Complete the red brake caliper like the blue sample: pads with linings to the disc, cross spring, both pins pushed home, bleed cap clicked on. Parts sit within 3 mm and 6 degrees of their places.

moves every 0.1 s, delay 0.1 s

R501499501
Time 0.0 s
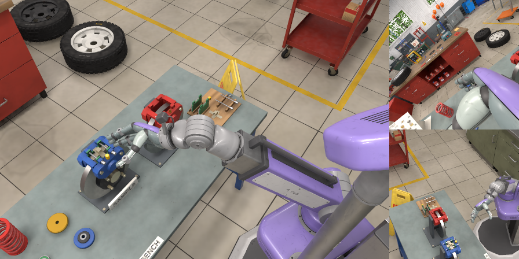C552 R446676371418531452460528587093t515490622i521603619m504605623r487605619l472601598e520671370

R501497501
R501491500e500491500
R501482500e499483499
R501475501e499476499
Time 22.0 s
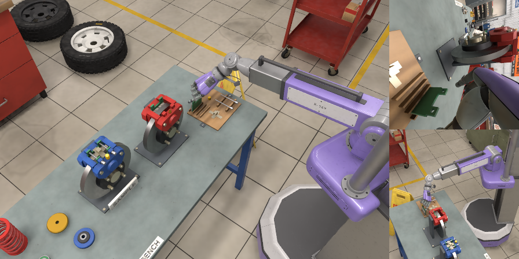C552 R499775512452581535441499420055t515497622i516597620m506536586r492531578l482532570e556728503

R502518500
R501510500t500510500i500491501m500499498r500500498l501500499
R501503499t499501500i499499500m500500501r499500500l500500501
Rm500500501
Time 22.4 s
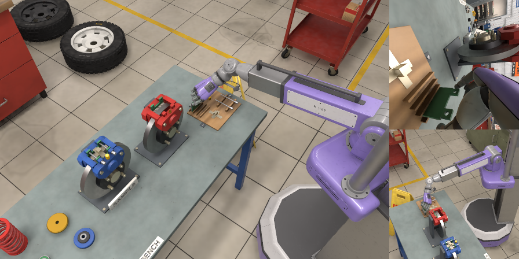C552 R499782512452581535441499420044t515504622i516590622m506536585r492531577l482532569e556734503

Rt500496500
hold
Rt500503500i500495497
Rt500505497i500492493
Rt500505496i500493493
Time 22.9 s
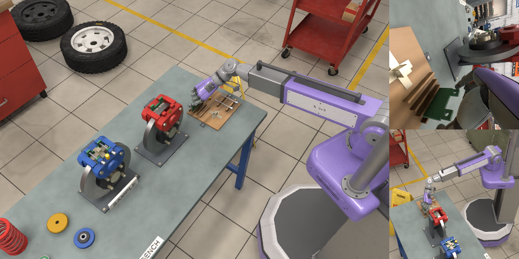C552 R499782512452581535441499420047t515502622i515592621m506536587r491531578l481532570e556734503

Rt500504496i500496493
Rt500504494i501496493
Rt500503495i501500500
Rt500502499i500498501
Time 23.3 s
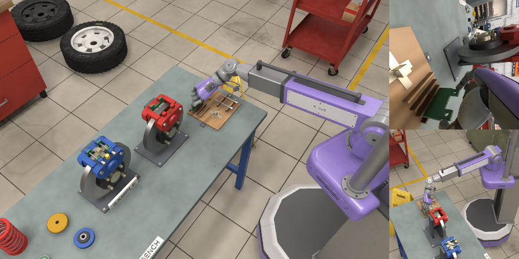C552 R499782512452581535441499420037t515508617i515584612m506536587r491531578l481532570e556734503

Rt499505501i500493501m500499498r501500498l501500499
Rt500510501i501488498m500498496r501499496l502499496
Rt500512500i501488498m500498496
Rt501512499m500498496r500499496l502500496
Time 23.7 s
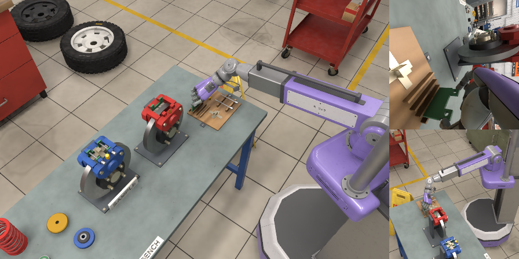C552 R499781512452581535441499420035t515509616i515583612m506535585r492531577l482531569e556734503

Ri501489498m500498496r500499496l502500496
Rm500499496r500499496l501499496
R501499500500500500500m501499496r500499496l501499496
Rm501499496r500499496l501499496
R501497500m500499496r500499496
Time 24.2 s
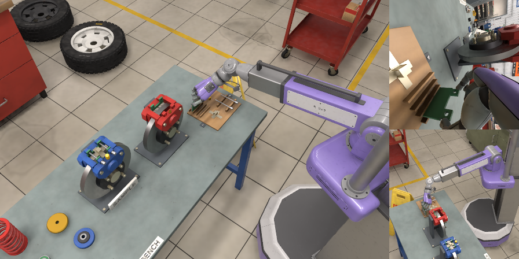C552 R499782512452581535440500420033t515509616i515583612m507533578r492529571l484530561e556734503

R501486500m500499496r500499496l500500498
R501472500m500500496r500499496l500501499
R499456497
R497447492m500500497r500500497l500501499
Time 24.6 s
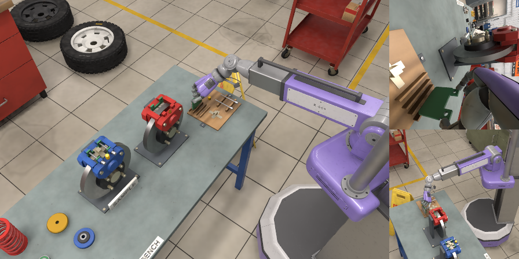C552 R499776512452581535441500420033t516509616i515583612m507532573r492528567l484530558e556730503

R493445485
R490446479
R488447476
R488447476m500501499r499501498
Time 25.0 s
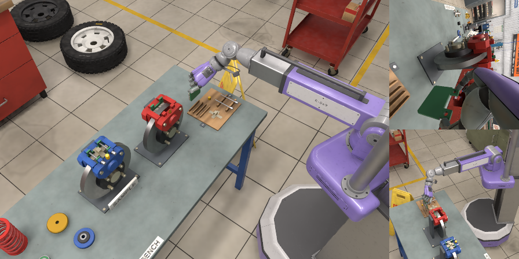C552 R495752505453581535440500420033t516509616i515583612m507532571r492528565l483531557e554712498

R488449476
R488449475
R487450473
R486451471
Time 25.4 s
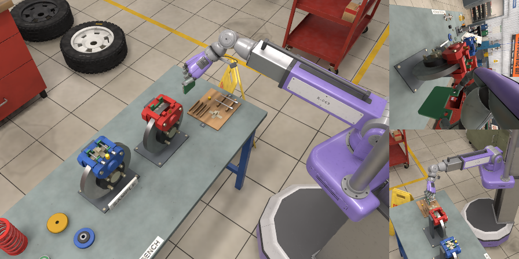C552 R489731495453581535440500420034t516509616i515583612m507533570r492529565l483531557e549694489

R484456467
R481461462
R478473457
R476484453
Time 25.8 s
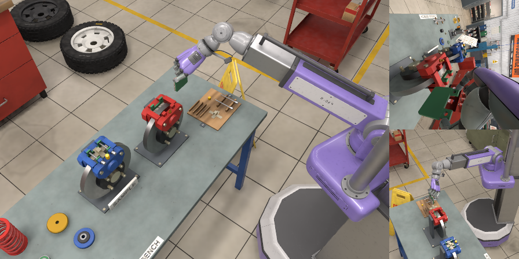C552 R482714480453581535440500420034t516509616i515583612m507533570r492529565l483531557e543679478

R475494451
R477501454
R482503464
R488502475
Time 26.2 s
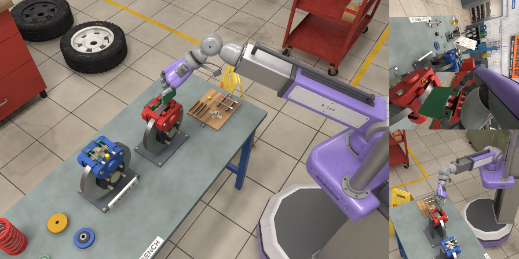C552 R471713461453581535440500420034t516509616i515583612m507533570r492529565l483531557e534676462

R495500488
hold
hold
hold
